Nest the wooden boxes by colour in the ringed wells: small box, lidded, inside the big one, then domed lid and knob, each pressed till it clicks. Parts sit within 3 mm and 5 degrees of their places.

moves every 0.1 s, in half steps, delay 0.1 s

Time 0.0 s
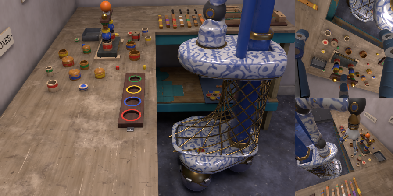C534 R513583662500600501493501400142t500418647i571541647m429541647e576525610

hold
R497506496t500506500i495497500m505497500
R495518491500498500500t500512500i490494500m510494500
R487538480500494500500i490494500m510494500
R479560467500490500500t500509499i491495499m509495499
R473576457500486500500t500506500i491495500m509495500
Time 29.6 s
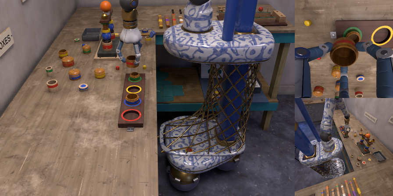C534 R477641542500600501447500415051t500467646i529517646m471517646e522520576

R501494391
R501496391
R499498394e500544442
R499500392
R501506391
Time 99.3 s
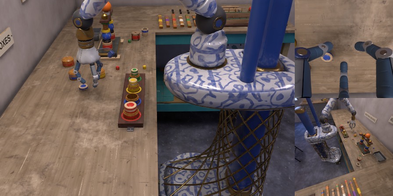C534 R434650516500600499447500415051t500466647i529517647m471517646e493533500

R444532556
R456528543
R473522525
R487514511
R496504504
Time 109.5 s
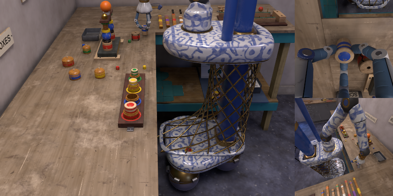C534 R492654679500600501447500415031t500477645i521513645m480512644e511524637

hold
hold
hold
R500484500
R500464496
R495444474
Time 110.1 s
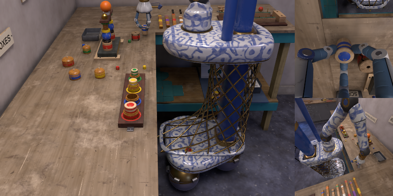C534 R492652679500600500447500415031t500477645i521513645m480512644e512523636

R492432451
R490438427
R488448409
R489460399t500535478i458474463m541477465
R488470395
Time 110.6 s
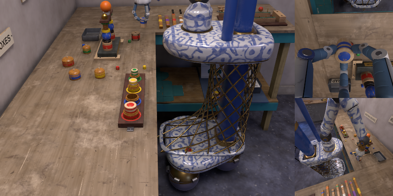C534 R489635661499600501447501415031t500477645i521513645m480512644e527511618

R488476395
R486480393
R488484393
R490488392
R490490390498498498500
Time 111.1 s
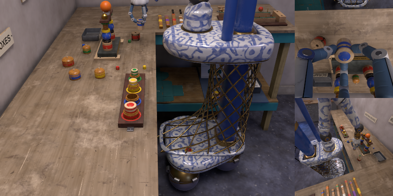C534 R485629634499600501447501416031t500477645i521512645m480512645e537507611

R490490390
R490492392
R492496392
R492498390
R490498390
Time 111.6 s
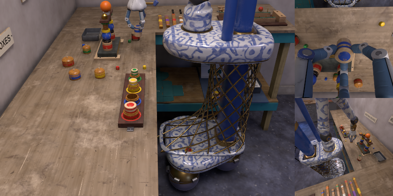C534 R482627601500600501447501415031t500477645i521512645m480512645e540507604

R492500390e485508459
R492500390
R491502388
R492504390
R494506390
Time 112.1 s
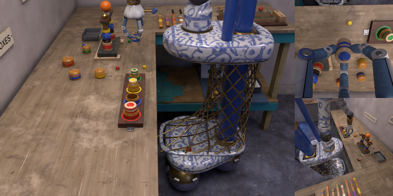C534 R480627570500600501447501415031t500477645i521512645m480512645e535510592

R496506390
R495508388
R496510390
R496512390
R496512390
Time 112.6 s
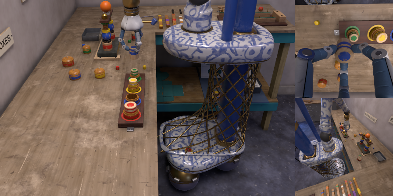C534 R479629543500600501447501415031t500477645i521512645m480512645e530515580

R498514392
R498516392e488546433
R498520392
R498524394
R499530403
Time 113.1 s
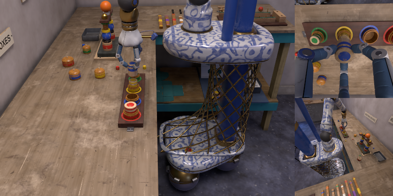C534 R478634509500600501447501415031t500477645i521512645m480512645e525530559

R499534418
R498532446
R499526472
R499514490
R498504498500500500500
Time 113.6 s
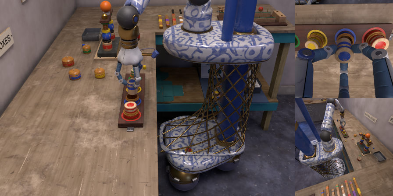C534 R478641494500600501447501415031t500477645i521512645m480512645e523541550

R498500502500500500500
hold
hold
R498506500498500500500
R496512500
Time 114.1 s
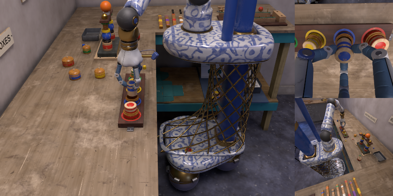C534 R478642493500600500447500415031t500477645i521512645m480512645e523541550

R496516500498500498500
R498520500
R500524502
R500528502
R500524500
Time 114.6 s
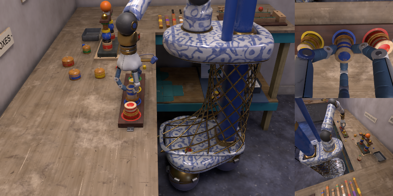C534 R478647493501600499447500415031t500477645i521512645m480512645e521543549

R500520500
R500514500
R500508500
hold
hold
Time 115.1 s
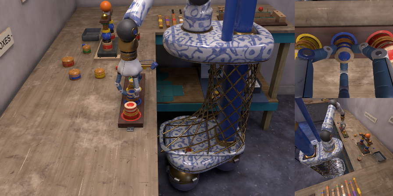C534 R478652493501600499447499415031t500477645i521512645m480512644e520546548

Rt500519491i475484485m524487486
Rt500499500i499500500m501500500
Ri500501500m499500500
Rt500499500i501501500m499500500
Rt500499500m499501500
Rt500498500i501501500m499501500
Rt500494500i505503500m495503500
Rt500493501i506503501m494504501
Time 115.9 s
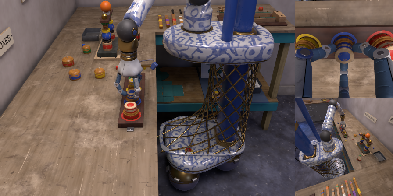C534 R478652493501600499447499415040t500472645i524515646m477514645e520546548

Rt500495501m495503501
hold
R500492500t500494501i505503500m494503501
R500476500t500489501i509505500m490505501
R491460511t500490500
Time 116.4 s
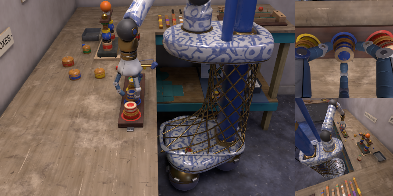C534 R478650493501600499447499415059t500462647i532519647m468519647e520544549

R475448529m494503500
R457448547
R443460565
R432474574500500502500
R428484579
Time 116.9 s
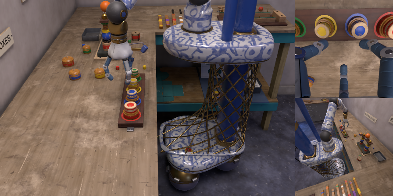C534 R467639505500600499447499415071t500456646i537522647m462522647e518538556

R430490578
R428496579e471500527
R428500579e469504526
R428502579
R427504581502500502500
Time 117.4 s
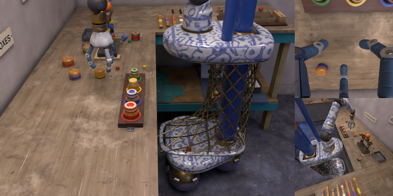C534 R445638530500600499447499415071t500456646i538522647m462522647e507536567

R428506579
R430508578500500502500
R430510576
R430512576
R428514579
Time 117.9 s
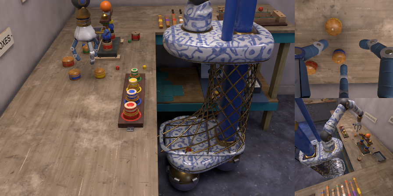C534 R427640549499600499447499415071t500456646i538522647m462522647e498540575

R429514581500500502500
R430516578
R428518579
R428520577500500502500
R432520574
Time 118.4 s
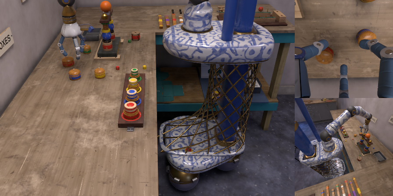C534 R407644572499600499447499415071t500456646i538522647m462522647e485552586

R439520567
R452520554
R468518534500500504500
R484512516
hold
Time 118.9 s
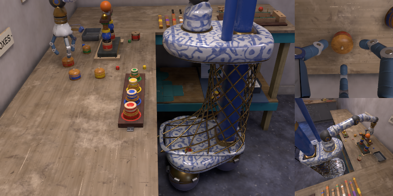C534 R394650586498600499447498415071t500456646i538522647m462522647e476571595

hold
R500500500
R500500500
R500510500
R500526502
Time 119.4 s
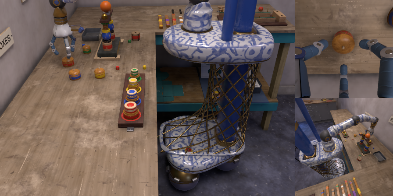C534 R394651586497600500447498415071t500456646i538522647m462522647e475572596

R500540502
R500544500
R500536500
R500524500
R500514500
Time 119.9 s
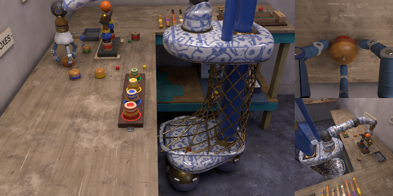C534 R394660587497600500447498415071t500456646i538522647m462522647e475577596

hold
hold
Rt500503500i498498500m503499500
Rt500508500i493496500m508496500
Rt500512500i490494500m511494500
Rt500504500i494497499m505497499
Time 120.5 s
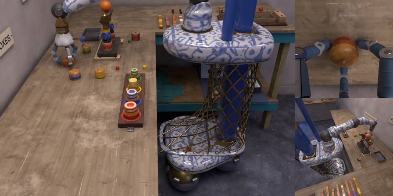C534 R394662587497600500447498415063t500461646i534520647m466520647e474578596

Rt500517495i478487492m522487492
Rt500530486i463478478m537479478
R500498500t500540478i454474466m545474466
R502484496t500539479
R509468489
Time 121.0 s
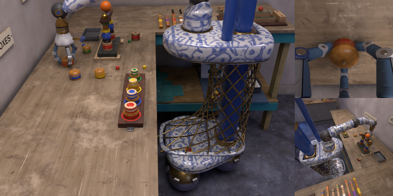C534 R394660586497600500447498415050t500467645i529517646m472517646e475577595

R526454467t500537480i456474467
R542448445
R554452427
R559460419
R561470417e541446449
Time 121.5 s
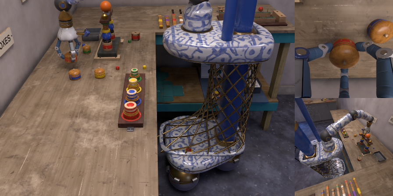C534 R406648570496600500447498415050t500467645i529517646m472518646e483557586

R563476416
R563480414
R563482414
R563484414
R563488414
